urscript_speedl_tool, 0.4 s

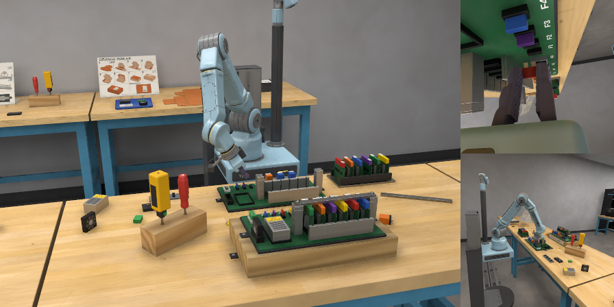R 41 620 1536, 51 85 11, -21 0 98, 18. Base. Camera 686, -1 33 94, 100 2 0

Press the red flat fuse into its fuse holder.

speedl(in_tool([0.005, 0.006, 0.047, -0.01, -0.12, -0.01]), a=5)
rq_move(255)
set_base([0.000, 0.000, 0.000])
